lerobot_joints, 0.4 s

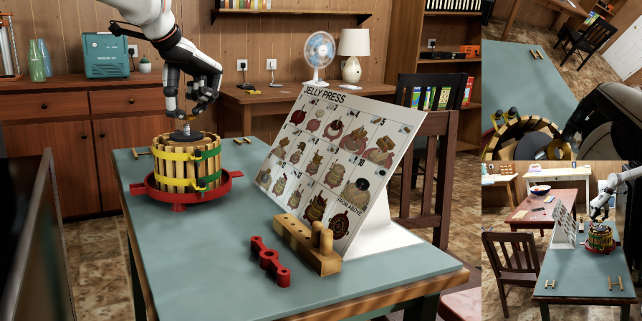R joints 18 16 93 20 56 -78, 683 -89 213, 1 0 -100, 90 44 1, 17, tips 24 39 155, 24 91 156, 9 64 89, -14 61 80, -31 60 72. Torso joints 400. Base. Camera 354 -974 414, 44 84 -31, 89 -46 0
{"j1.pos": 18.3, "j2.pos": 15.9, "j3.pos": 93.2, "j4.pos": 20.5, "j5.pos": 55.6, "j6.pos": -78.3, "grip.pos": 12, "thumb_x.pos": 24.0, "thumb_y.pos": 39.4, "thumb_z.pos": 155.1, "index_x.pos": 24.4, "index_y.pos": 91.1, "index_z.pos": 156.5, "middle_x.pos": 9.1, "middle_y.pos": 64.1, "middle_z.pos": 89.2, "ring_x.pos": -14.1, "ring_y.pos": 60.7, "ring_z.pos": 79.5, "little_x.pos": -31.3, "little_y.pos": 59.6, "little_z.pos": 72.4, "t1.pos": 400.4, "forward.pos": 0.0, "left.pos": 0.0, "turn_left.pos": 0.0}

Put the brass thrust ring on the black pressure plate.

{"j1.pos": 16.4, "j2.pos": 14.3, "j3.pos": 96.3, "j4.pos": 21.0, "j5.pos": 51.6, "j6.pos": -74.2, "grip.pos": 1, "thumb_x.pos": 24.1, "thumb_y.pos": 47.4, "thumb_z.pos": 151.9, "index_x.pos": 25.8, "index_y.pos": 82.7, "index_z.pos": 152.9, "middle_x.pos": 9.1, "middle_y.pos": 63.3, "middle_z.pos": 89.3, "ring_x.pos": -14.3, "ring_y.pos": 60.6, "ring_z.pos": 79.4, "little_x.pos": -30.8, "little_y.pos": 59.6, "little_z.pos": 72.3, "t1.pos": 400.5, "forward.pos": 0.0, "left.pos": 0.0, "turn_left.pos": 0.0}
